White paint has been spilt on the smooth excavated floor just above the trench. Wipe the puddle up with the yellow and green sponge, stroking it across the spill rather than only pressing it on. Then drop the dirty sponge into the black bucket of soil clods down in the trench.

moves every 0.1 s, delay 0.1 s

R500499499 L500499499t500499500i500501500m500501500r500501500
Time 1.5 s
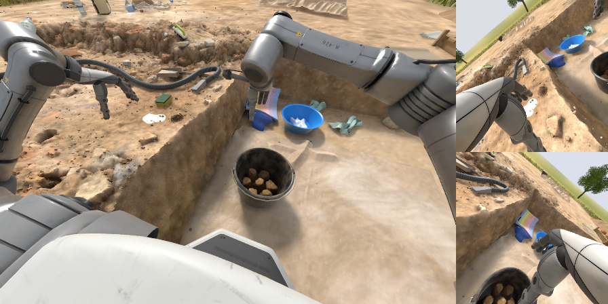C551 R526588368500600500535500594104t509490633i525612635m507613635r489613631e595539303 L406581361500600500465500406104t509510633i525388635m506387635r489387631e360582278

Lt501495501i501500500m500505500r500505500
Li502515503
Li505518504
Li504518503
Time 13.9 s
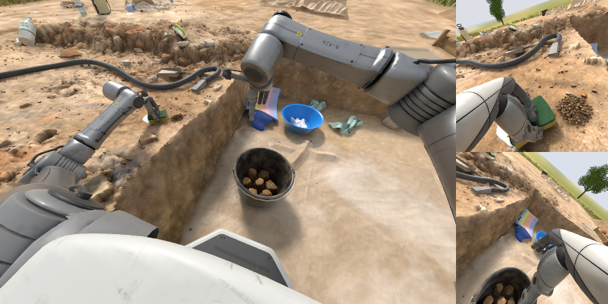C551 R526588367500600500535500594104t509490633i525612635m507613635r489613631e594539303 L408630411532595503518497402024t513481635i521462616m506419636r489420632e377596301

L480494496504501498500
L480511499504500498500
L485512512505500499500
L491504525506500500500
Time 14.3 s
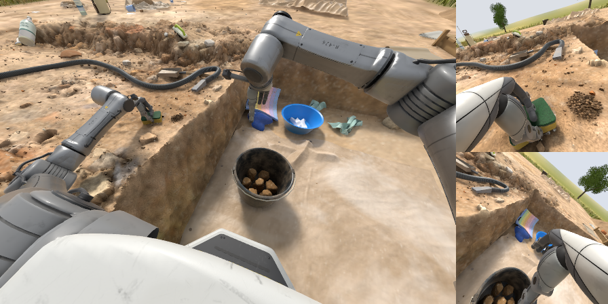C551 R526588367500600500535500594104t509490633i525612635m507613635r489613631e594539303 L400630411535593509517503402025t513481635i521462616m506419636r489420632e374597294

L494501533
L495499535
L494492533496500500500
L495487529492500499500
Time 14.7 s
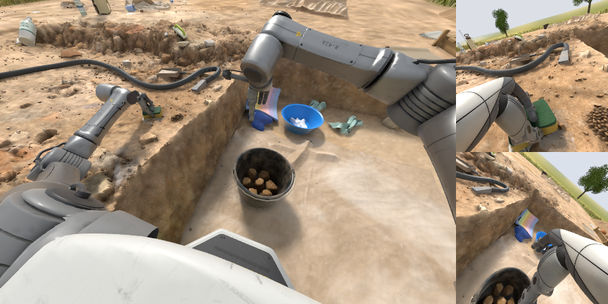C551 R526588368500600500535500594104t509490633i525612635m507613635r489613631e594539303 L397630425536593511517505402026t513483635i521462615m506420636r489421632e380596304

L496494523490499499500
L498507514490499499500
L501508495492500499500
L504501477495500500500
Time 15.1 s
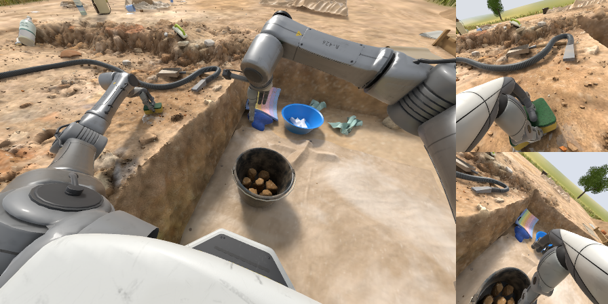C551 R526588367500600500535500594104t509490633i525612635m507613635r489613631e594539302 L396630433539592497517490402025t513482635i521462616m506420636r489420632e390587321

L506498464
L507498459
L508500459505500501500
L507501463509500501500
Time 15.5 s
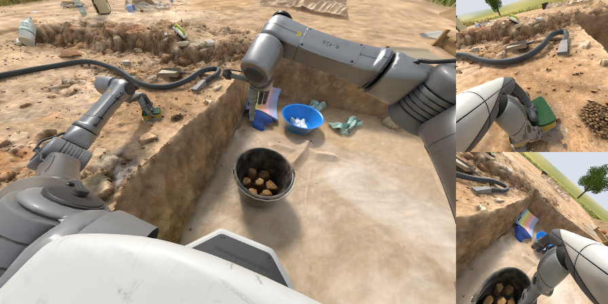C551 R526588367500600500535500594104t509490633i525612635m507613635r489613631e594539303 L398630418537593496517489402025t513481635i521462616m506418636r489416632e381590309

L505501476507500500500r500506499
L502501490r500505499
Lr500503499
hold
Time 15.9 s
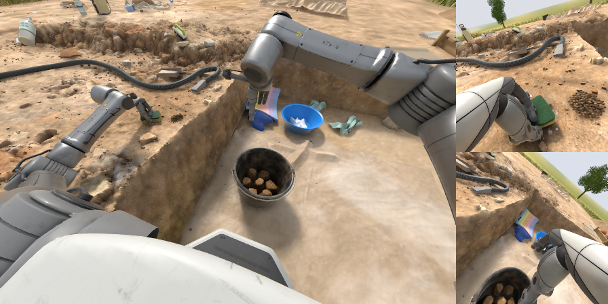C551 R526588367500600500535500594104t509490633i525612635m507613635r489613631e594539303 L399630411536593504517498402024t514480635i521462616m506418636r489419632e374595296

R501499499
L500499498r500503500
L493490495501500499500
R500499499 L485482492503500498500
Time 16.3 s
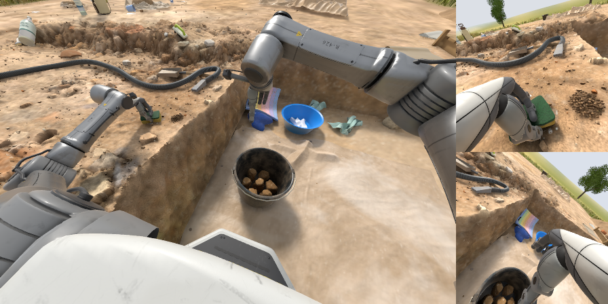C551 R526588367500600500535500594104t509490633i525612635m507613635r489613631e594539303 L399630410536593504517497401024t514480635i521462616m506418636r489419632e374595296

L481492491504500497500
L481509493504500498500
L486512502505500499500
L493504513506500500500
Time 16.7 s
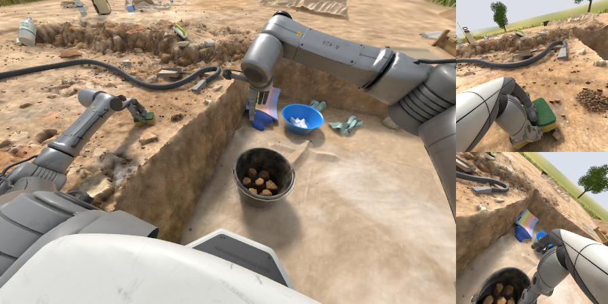C551 R526588367500600500535500594104t509490633i525612635m507613635r489613631e595539303 L391629408539591509517503401024t513481635i521462616m506419636r489420632e370595290

L495501523504500501500
L495501530
L495501529
L496500525
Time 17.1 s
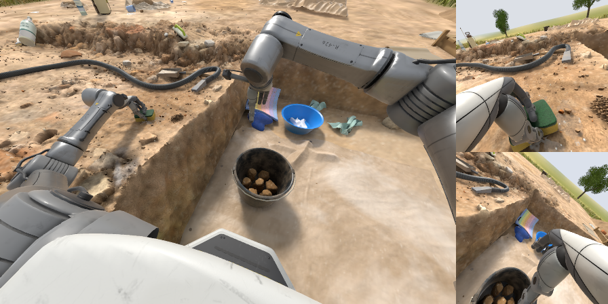C551 R526588368500600500535500594104t509490633i525612635m507613635r489613631e594539303 L389630418539591513517507402026t513483635i521463615m506421636r489421632e374595297

L496493526497499500500
L495487528492499499500
L496494524490500499500
L497506515490500499500
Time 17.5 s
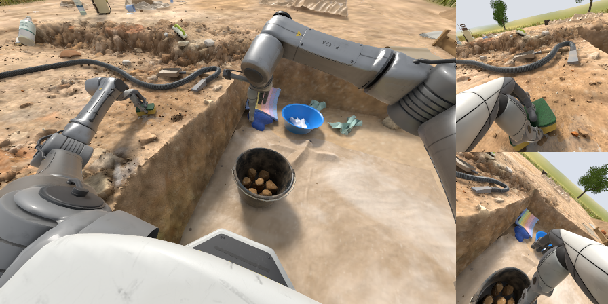C551 R526588367500600500535500594104t509490633i525612635m507613635r489613631e594539302 L387628429541591505517498401025t513482635i521462616m506420636r489420632e382589312

L501508497492500499500
L505501478495500500500
L506498463497500501500
L507498455499500500500
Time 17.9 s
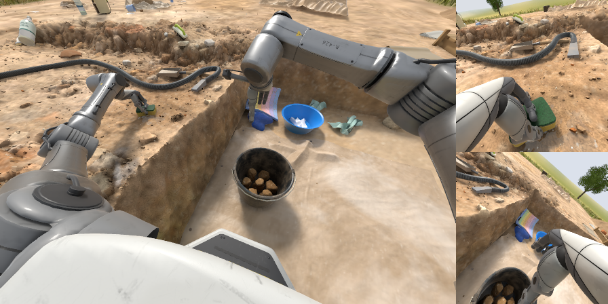C551 R526588367500600500535500594104t509490633i525612635m507613635r489613631e594539302 L387630425542591496517488402025t513481635i521462616m506418636r489419632e386585317

L508501454504500500500
L509505456508500501500e470515445
L507495472507500500500r499509499
L507485487502500500500r499512498
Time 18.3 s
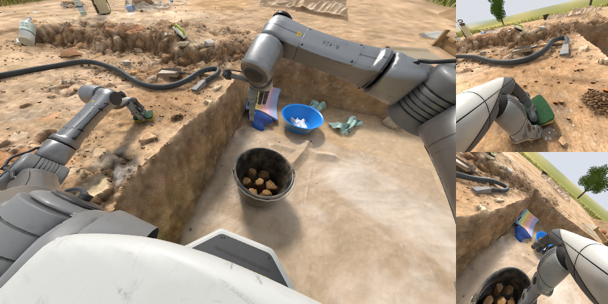C551 R526588367500600500535500594104t509490633i525612635m507613635r489613631e595539303 L390629409539592504517497401023t514478634i521462616m506416636r489417632e371591296

L516472495r500506499
L528463496499500500500r500501500
L539467495499500501500r501499500
L547477495
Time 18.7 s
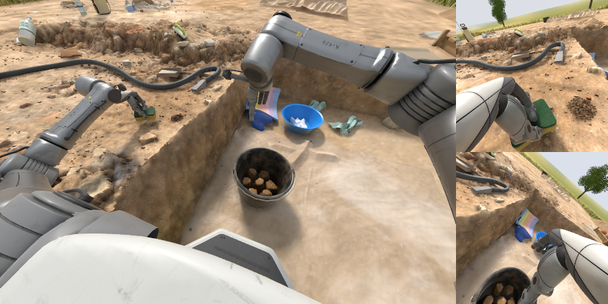C551 R526588367500600500535500594104t509490633i525612635m507613635r489613631e594539303 L399617406539592504517497402024t513481635i521462616m506420636r488421632e368588293

L551483495500501501500
L551484494500501501500
L543485495
L534488496500500500500
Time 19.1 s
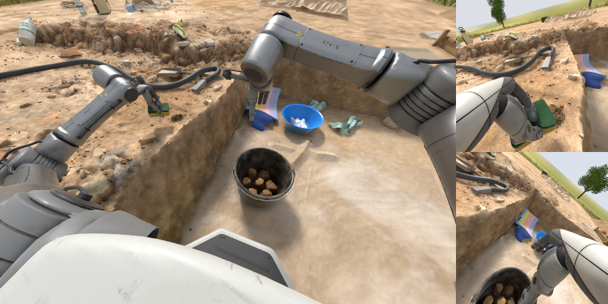C551 R526588367500600500535500594104t509490633i525612635m507613635r489613631e594539303 L420610404537593504517498401024t513481635i521462616m506420636r489420632e371588297

L520493498
L508497499
hold
hold
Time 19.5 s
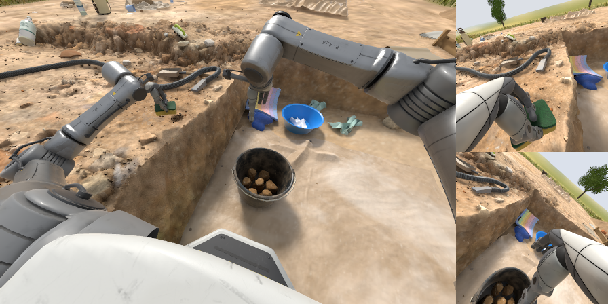C551 R526588367500600500535500594104t509490633i525612635m507613635r489613631e594539303 L427608404537593504517497402024t513481635i521462616m506420636r489420632e374589301

R502498499 L512494494500502502500
R505498498 L525489490500505503500
R510497496 L537484486501507504500
R514496495 L545482483501508505500
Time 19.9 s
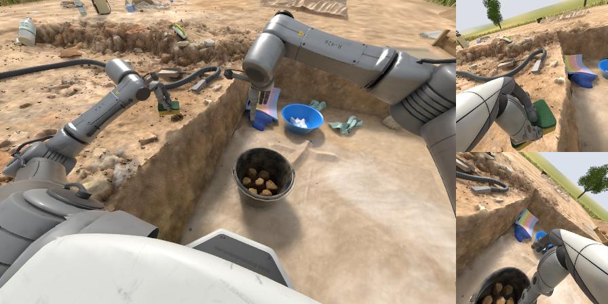C551 R527588367500600500535500594104t509490633i525612635m507613635r489613631e595539302 L434606401534594502513498401024t513481635i521462616m506420636r489420632e374588303

R518495494 L549482482501509505500
R522494493 L550483482501510505500
R526493491 L550484481501510505500
R530492490 L550485481501509505500
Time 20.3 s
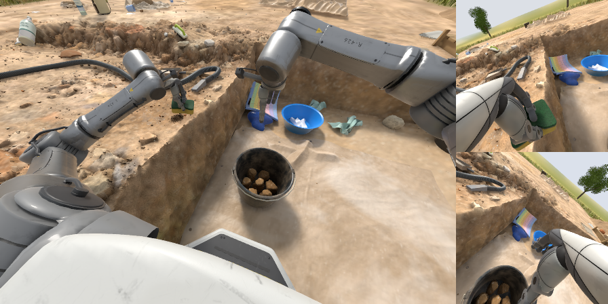C551 R535586365500600500535500594104t509490633i525612635m507613635r489613631e602538299 L455599393526596500499501400024t513481635i521462616m506420636r489420632e380586311

R533491489 L551487481501509505500
R535491489 L551489481501509505500
R537490489e528500480 L551490480501509504500
R539490488e530502477 L551491481501509504500
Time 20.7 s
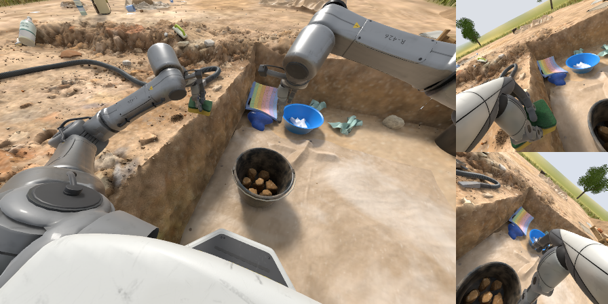C551 R550582360500600500535500594104t509490633i525612635m507613635r489613631e614536292 L477594385518598499486502401024t513481635i521462616m506420636r489420632e391585322

R540490487 L551493481501509505500
R540489487 L551494481501509505500
R540490487 L551496480502509505500
R539490488 L551497480502509505500
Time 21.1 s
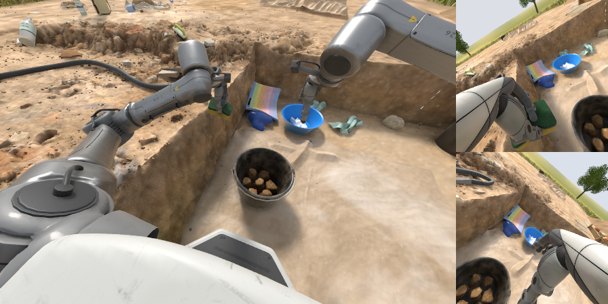C551 R567578355500600500535500594104t509490633i525612635m507613635r489613631e627536281 L498592377511599499473502404024t513481635i521462616m506420636r489420632e407584333

R538490488 L551499480501510505500
R537490488 L551501481501510505500
R534491489 L550507481501509505500
R530492491 L550512481501508504500
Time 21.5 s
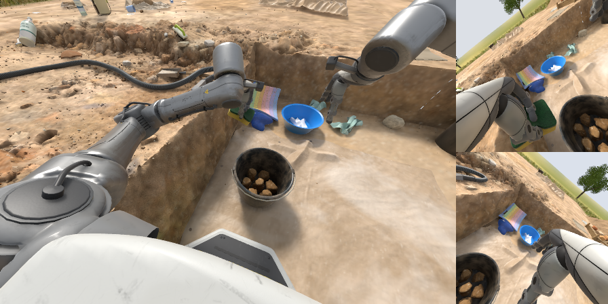C551 R583575350500600500535500594104t509490633i525612635m507613635r489613631e637534268 L520592369502600500459501409024t513481635i521462616m506420636r489420632e427583341

R526493492 L546519482501507503500
R523493492 L542526483501506503500
R519494494 L536534486501504502500e527514496
R515496495 L530540488e520518493
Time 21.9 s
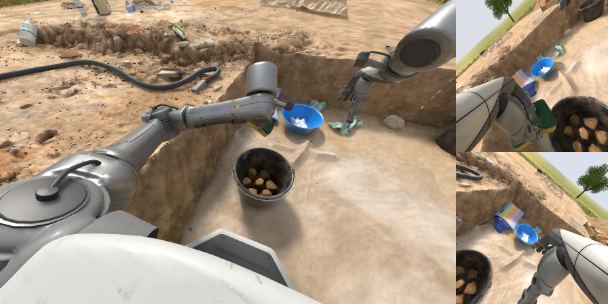C551 R594572347500600500535500594104t509490633i525612635m507613635r489613631e642533259 L540602362496600502450500413024t513481635i521462616m506420636r489420632e445586343

R510497497 L522546491
R505497498 L516550494
R502498499 L509552496
R500499499 L504553498
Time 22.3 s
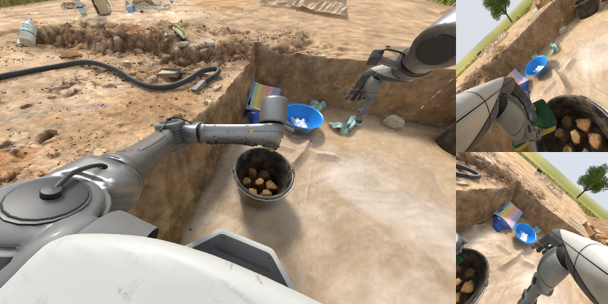C551 R598571346500600500535500594104t509490633i525612635m507613635r489613631e644533255 L549622358496600502450500414024t513481635i521462616m506420636r489420632e452594339

L501554499e493524486
L499554500e492522486
L498554501e493523484
L498554500e495523483
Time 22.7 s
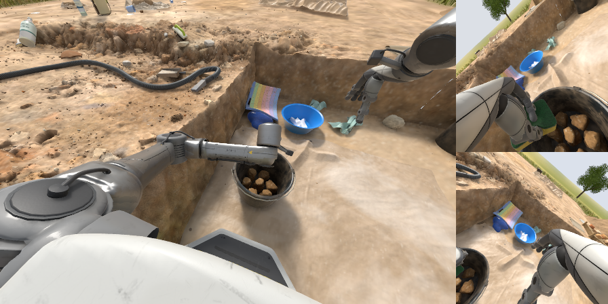C551 R598571346500600500535500594104t509490633i525612635m507613635r489613631e644533255 L550646358496600502450500414024t513481635i521462616m506420636r489420632e451605333

L498553500500500499500e497522484
L498553500e499521483
L498553501e501520483
L498553500e503518483
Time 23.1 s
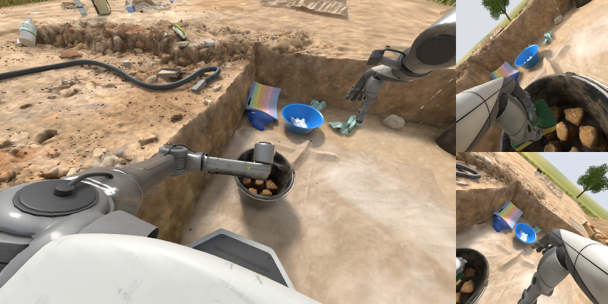C551 R598571346500600500535500594104t509490633i525612635m507613635r489613631e644533255 L550669358496600502449499414024t513481635i521462616m506420636r489420632e450614326

L498548500e504516484
L498539501e505513486
L498530500e504510489
L498520500
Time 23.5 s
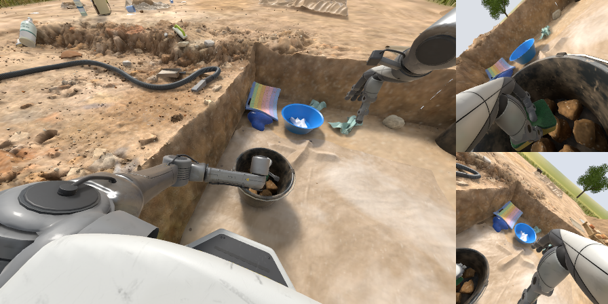C551 R598571346500600500535500594104t509490633i525612635m507613635r489613631e644533255 L550689358496600502449499414024t513481635i521462616m506420636r489420632e452621320

L498510500
hold
hold
hold
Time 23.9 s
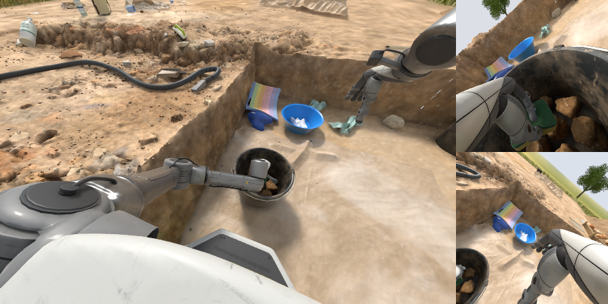C551 R598571346500600500535500594104t509490633i525612635m507613635r489613631e644533255 L550693358497600502449500414024t513481635i521462616m506420636r489420632e453623318

L500499500
hold
R499498499
R498498499
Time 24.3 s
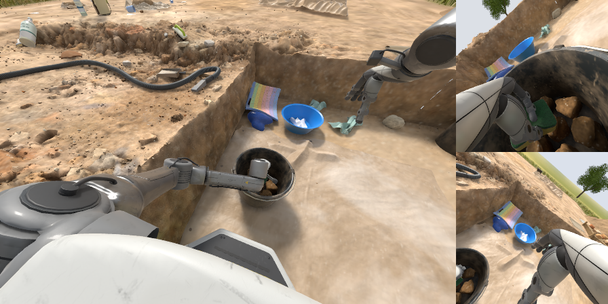C551 R598571346500600500535500594104t509490633i525612635m507613635r489613631e644533255 L550693358497600502450500414024t513481635i521462616m506420636r489420632e453623318

hold
hold
hold
Lt498515499m500488500r500486500
